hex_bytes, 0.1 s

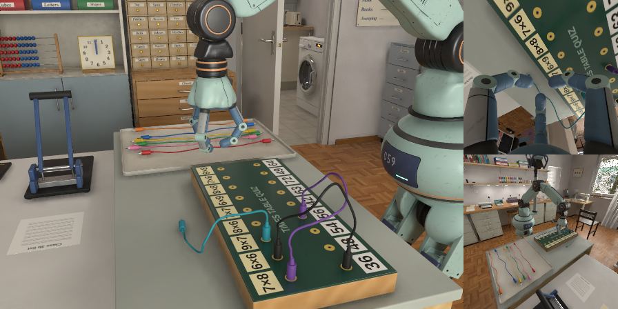R -39 282 752, 0 100 1, 66 1 -75, 27, tips 0 -22 132, 19 11 132, -19 11 133. Base. Camera 436, 0 37 93, 100 0 0

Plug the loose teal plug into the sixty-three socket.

7A27F282B8028035DECF4800800800800800800800800800800800800
